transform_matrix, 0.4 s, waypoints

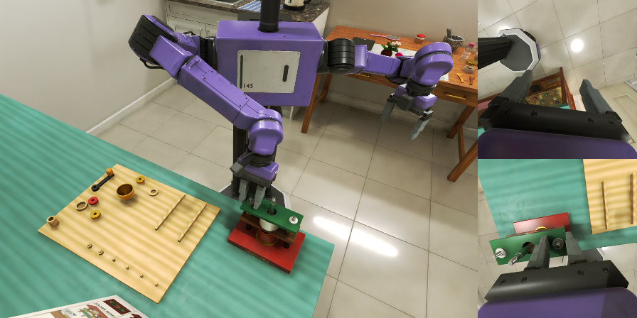R 526 -58 970, 24 -13 -96, -48 -88 0, 34. L 290 409 1051, 0 0 -100, 87 50 0, 94. Base. Camera 978 -98 1553, -72 1 -69, 0 100 2
right matrix: 0.845 -0.477 0.242 0.526 -0.459 -0.879 -0.128 -0.058 0.274 -0.003 -0.962 0.970; gripper: 0.034
left matrix: -0.500 0.866 0.001 0.290 0.866 0.500 -0.003 0.409 -0.003 0.000 -1.000 1.051; gripper: 0.094
base: 0.000 0.000 0.000

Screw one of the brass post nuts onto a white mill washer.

right matrix: 0.845 -0.476 0.243 0.526 -0.459 -0.879 -0.128 -0.088 0.275 -0.003 -0.962 1.000
left matrix: -0.505 0.863 -0.003 0.291 0.863 0.505 0.002 0.409 0.003 -0.002 -1.000 1.051
base: -0.001 0.000 0.000
